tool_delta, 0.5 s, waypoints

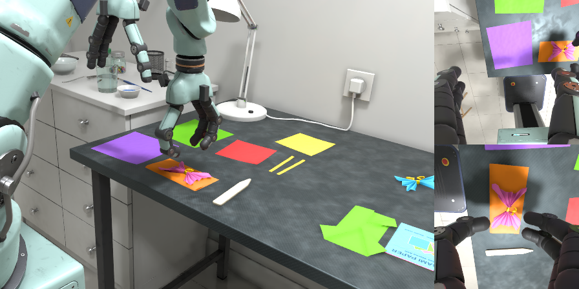R -45 380 899, 0 100 1, 65 -1 76, 53, tips 0 -39 164, 15 36 164, -15 38 165. L -220 237 1041, 0 100 0, 77 0 -63, 152, tips 0 92 177, 15 -91 178, -15 -91 178. Camera 1199, 2 38 93, 100 -5 0

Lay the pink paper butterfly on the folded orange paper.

R430482412501500500518t500490512i500509512m500508512 L500500499501500501500t500500500i500500500m500501499
